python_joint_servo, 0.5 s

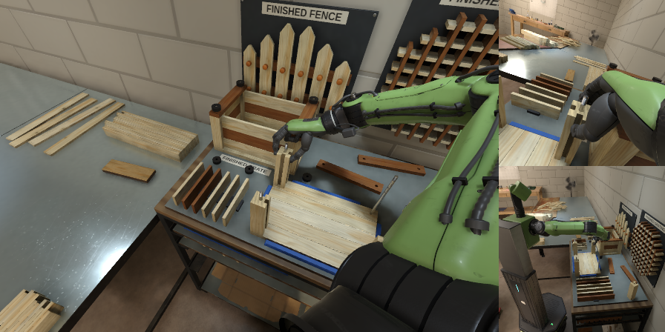R joints -37 102 85 42 97, 460 -416 997, 6 41 -91, 86 44 25, 32, tips 16 24 124, 24 71 125, 7 70 125, -10 42 57. Torso joints 721. Base. Head -35 47. Camera 115 -46 1476, 56 -39 -73, -58 -82 0
arm.servo_j([-0.639, 1.774, 1.492, 0.725, 1.698])
arm.gripper.move(0.032)
arm.move_thumb(0.016, 0.024, 0.124)
arm.move_index(0.024, 0.071, 0.125)
arm.move_middle(0.007, 0.070, 0.125)
arm.move_ring(-0.010, 0.042, 0.057)
torso.move(0.721)
base.move(0.000, 0.000, 0.000)
head.move(-0.614, 0.819)

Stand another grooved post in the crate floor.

arm.gripper.move(0.051)
arm.move_thumb(0.015, 0.014, 0.124)
arm.move_index(0.023, 0.079, 0.125)
arm.move_middle(0.007, 0.080, 0.125)
arm.move_ring(-0.010, 0.040, 0.065)
